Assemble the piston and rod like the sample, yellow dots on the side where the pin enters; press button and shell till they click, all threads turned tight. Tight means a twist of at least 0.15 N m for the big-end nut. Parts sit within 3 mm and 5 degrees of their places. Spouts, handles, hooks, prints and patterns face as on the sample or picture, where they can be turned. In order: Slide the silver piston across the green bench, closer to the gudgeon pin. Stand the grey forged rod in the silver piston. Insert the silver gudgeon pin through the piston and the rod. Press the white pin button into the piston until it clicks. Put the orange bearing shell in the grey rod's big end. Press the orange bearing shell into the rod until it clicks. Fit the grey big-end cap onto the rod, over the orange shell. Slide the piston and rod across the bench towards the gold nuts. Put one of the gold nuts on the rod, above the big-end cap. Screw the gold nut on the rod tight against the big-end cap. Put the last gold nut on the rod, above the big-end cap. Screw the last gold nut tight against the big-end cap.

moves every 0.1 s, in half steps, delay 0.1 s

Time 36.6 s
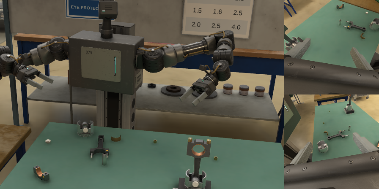C522 R398672698590536477480488403110e309681761 L558675667428555458464522591110e613629763

hold
R500496500 L500496500
R500486500e500486500 L500486500e500486500
R500472500e500472500 L500472500e500470500
R500460500e500460500 L500458500e500460500
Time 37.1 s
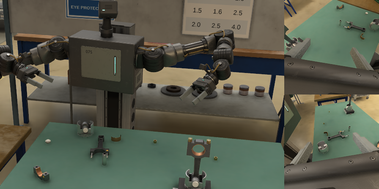C522 R398669698590536477480488403110e309678761 L558671667428555458464522591110e613626763

R500450500e499454498 L501450502e499456503
R500448500e499452498 L500448500e499456503
R500454500e499456498 L500454500e500458500
R500460500e500460500 L500460500e500458500
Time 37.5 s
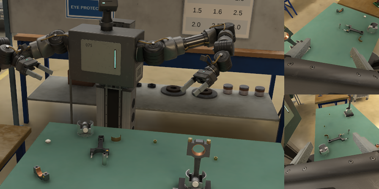C522 R398658698590536477480488403110e309668760 L558661667428555458464522591110e612617763

R500460500e500460500 L500460500e500460500
R500460500e501460502 L500460500e500460500
R498458501e500458500 L500458500e500458500
R500458500e500460500 L500458500e500458500
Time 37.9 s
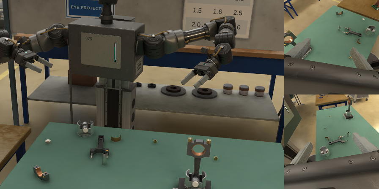C522 R398650698590536477480488403110e309660760 L558653667428555458464522591110e612608763

R500460500e500460500 L500460500e500460500
R500460500e500460500 L500462500e500460500
R500462500e501462502 L500462500e500460500
R500460500e501460502 L500460500e500460500
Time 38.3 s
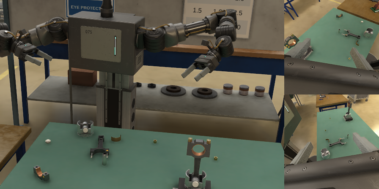C522 R398641698590536477480488403110e309652760 L558644667428555458464522591110e612600763

R500466500e501462504 L500466500e502462499
R500476500e500470506 L500478500e501468497
L500490500
hold
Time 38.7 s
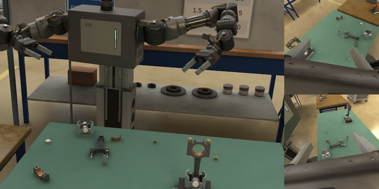C522 R398636698590536477480488403110e309645761 L558639667428555458464522591110e613593763

hold
hold
hold
R497506499507500502500
R496514495516500502500
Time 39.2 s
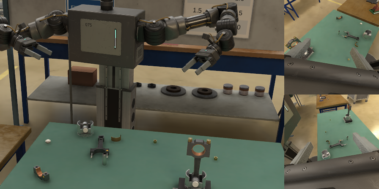C522 R398636698590537477480489403110e309645760 L558639667428555458464522591110e613593763

R496528489531502503500
R494540485543502505500
R493552483556504506500e510486453
R495562481566506509500e506468450
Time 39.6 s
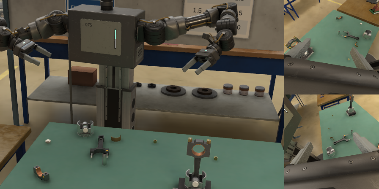C522 R397643695589543486479513403110e311644753 L558639667428555458464522591110e613593763

R500568483568508514500e506456448
R503570486567510519500e509454445
R508572488566512521500e514456437
R513574490567512523500e521460434
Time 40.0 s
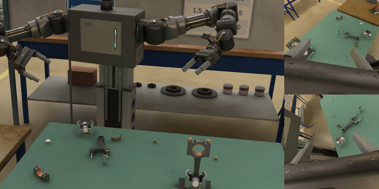C522 R397658692584554505470554422110e313635742 L558639667428555458464522591110e613593763

R519576495565514528500e529464431
R523576498562516532500e534464427
R530578499561516534500e544466425
R535578501559518535500e551474422
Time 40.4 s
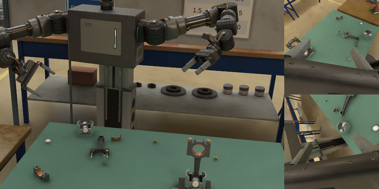C522 R401673691574563525450576458110e320628726 L558639667428555458464522591110e613593763

R541580506556518538500e561484420
R544582509555518541500e572492420
R549584511552520544500e581508421
R552582512548520546500e589514427
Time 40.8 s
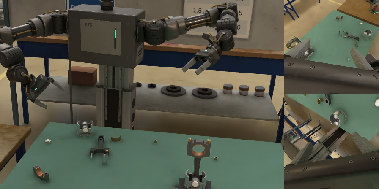C522 R410690692560567543427568497110e335627710 L558639667428555458464522591110e613593763

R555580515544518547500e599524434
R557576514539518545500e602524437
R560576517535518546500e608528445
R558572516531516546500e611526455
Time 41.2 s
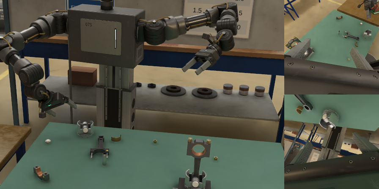C522 R422708695544568558410536526110e357632696 L558639667428555458464522591110e613594763

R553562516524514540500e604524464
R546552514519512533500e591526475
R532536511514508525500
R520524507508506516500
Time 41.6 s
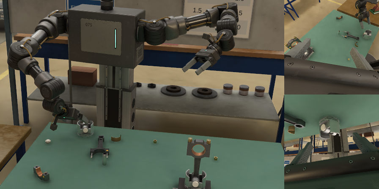C522 R432720698532567567408505538110e376638690 L558639667428555458464522591110e613593763

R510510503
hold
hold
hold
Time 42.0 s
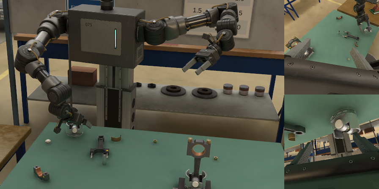C522 R434722698530567568408500540110e378639690 L558639667428555458464522591110e613593763

hold
R489500498
R475500497
R455500496
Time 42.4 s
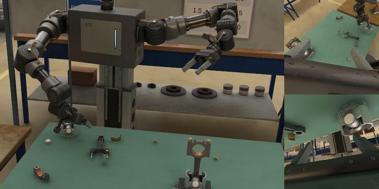C522 R433722698530567568408500540110e377638690 L558639667428555458464522591110e613593763

R441500497502498499500
R434500496
R436500495
R449500496
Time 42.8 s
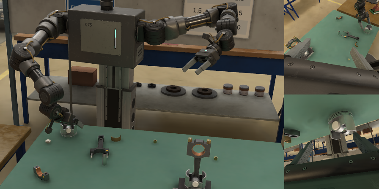C522 R421722697529567568408500539110e370636691 L558639667428555458464522591110e613593763

R465500499
R482500498
R496500500
hold
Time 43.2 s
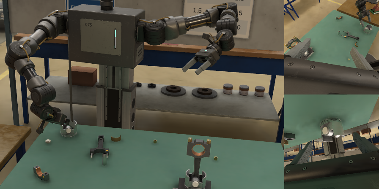C522 R415722697529567568408500539110e368635692 L558639667428555458464522591110e613593763

hold
hold
R504510509
R509520522500502500500
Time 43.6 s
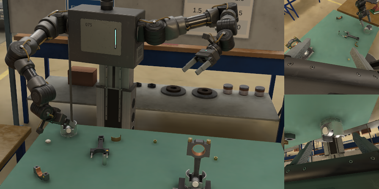C522 R415723698529567569408500539110e368636692 L558639667428555458464522591110e613593763

R514536537500506500500
R521544548500508500500
R521546550500508500500
R519540542
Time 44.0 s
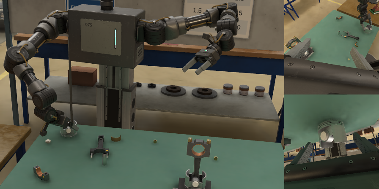C522 R419731706532567567410500543110e364644696 L558639667428555458464522591110e613593763

R513528527
R508514514498502501500 L500500500
R502506506
R499502503500500500500
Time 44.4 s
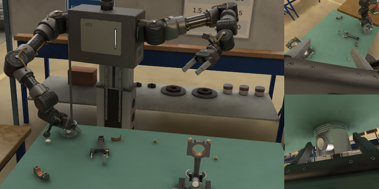C522 R421735710533567566411500545110e362648698 L558639667428555458464522591110e613593763

hold
R500500500500500500460
R502500499500500500460
R501500502500500500460
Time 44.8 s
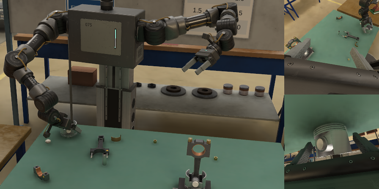C522 R421735710533567566410500544098e363648698 L558639667428555458464522591110e613593763

R500500500500500500468
R500500500
hold
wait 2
R500498500
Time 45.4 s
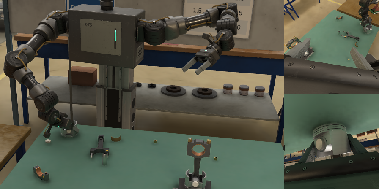C522 R421735711533567566410500544080e363648698 L558639667428555458464522591110e613593763

hold
R501494497500502500500
R501492491500506500500
R503492480500518500500
R506494466500528500500
R507494452500540500500
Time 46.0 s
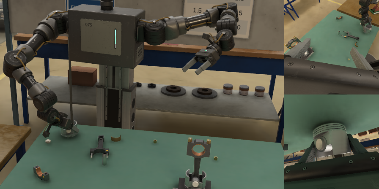C522 R421734708538567563415500552080e359649700 L558639667428555458464522591110e613593763

R510496443500550500500
R510498438499556498500
R511498435499554498500
R511498435500554500500
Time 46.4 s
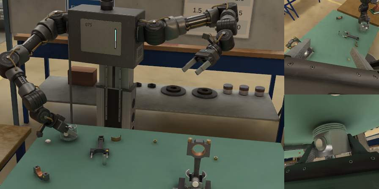C522 R423734696558567546438500579080e350653707 L558639667428555458464522591110e613593763

R513498433500556500500
R511500435500556500500
R509498434500556500500e470526539
R510498436499556498500e476526537
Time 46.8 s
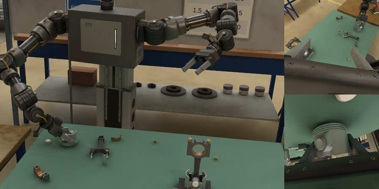C522 R426734682571567520473500596080e343659715 L558639667428555458464522591110e613593763

R511498435499556498500
R511498434500556500500
R511498434500556500500
R510498436500556500500
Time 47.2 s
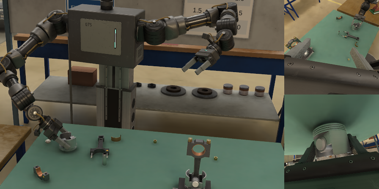C522 R428734668573567490513500599080e341665721 L558639667428555458464522591110e613593763

R509498441500554500500
R509498447497546499500
R507502458497536499500
R505504474500522500500
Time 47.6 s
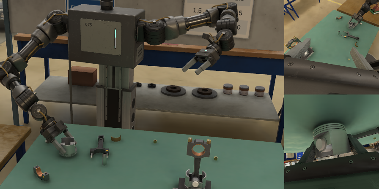C522 R429734656565567465548500588080e344671725 L558639667428555458464522591110e613593763

R505504485500512500500
R502504495
hold
R499500503
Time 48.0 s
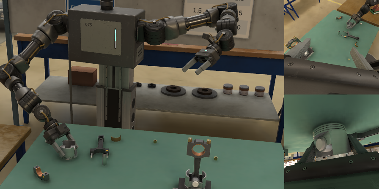C522 R430735653562567459555500584080e345673725 L558639666428555458464522591110e613593763

R501500502
hold
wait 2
R500500500500500500526
hold
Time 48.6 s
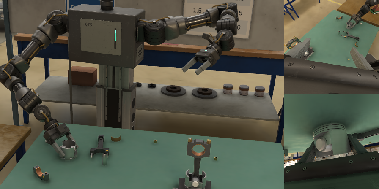C522 R430735653562567460554500584080e345673725 L558639667428555458464522591110e613593763

hold
hold
hold
hold
R495494504 L492508501504498500500
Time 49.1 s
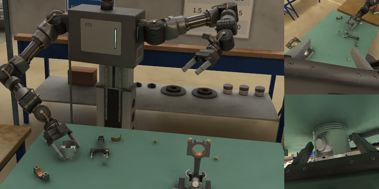C522 R430735653562567460554500584106e345673725 L558639667428555458464522591110e613593763

R488488509 L481518501510498498500
R479478512 L462532502520496496500
R470470518 L447546501531492497500
R462460523498498501500e453470518 L434560500539488496500
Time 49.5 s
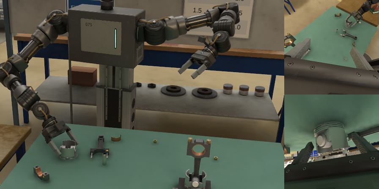C522 R426731656562567459555500584106e341671728 L551645667430562464461510592110e614593756

R458454525494494502500 L425568501543488494460
R463454521488486507500 L423570500544486492460
R472458517478476511500 L423570500543484490460
R482462509468462517500 L423570502542484488460
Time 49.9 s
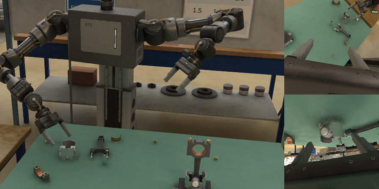C522 R418722660563566459546510588106e331664731 L535660667437574478452484586080e615599734

R489468504459452520500 L422572503542482488468
R493474498453448523500 L423570502540482487500
R497478499449446524500 L423570502539480485500
R497480499447446525500 L423568502538480481500e421604353
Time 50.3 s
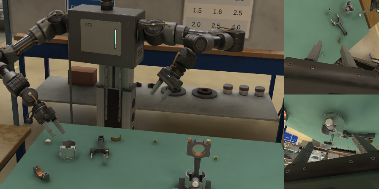C522 R417716661567564462508544589106e328658731 L519675668446584495439466572048e608620704

R496482500447446525500 L422568503540480480500e408580362
R494486500447446523500 L422566503537478479500e403546377
R493488498446448521500 L422568503536478477500e396528388
R496492500444448522500 L423568502534478476500e394514399
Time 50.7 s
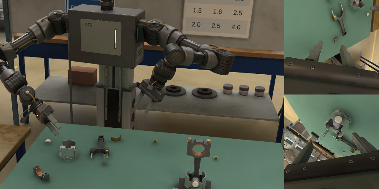C522 R416713660570562464468572561106e326654730 L503689668459590511424459550048e588633678

R496496500444448522500 L424566504533478474500e390504410
R496500500442448522500 L424566504532476472500e385498418
R496502500442450522500 L425566501530476471500e379492427
R496506500441450521500 L426566503528476472500e374486435
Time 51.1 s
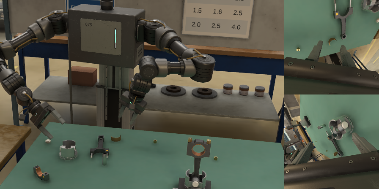C522 R415713660573559466441580511106e325651729 L487704668473592528410466527048e564633660

R495508498441450521500 L426566503527478470500e368488446
R496512500441450521500 L425564501524478469500e360506460
R497516499441452519500 L427562500524478467500e356510472
R497520499440452517500 L432558503521480470500e366518486
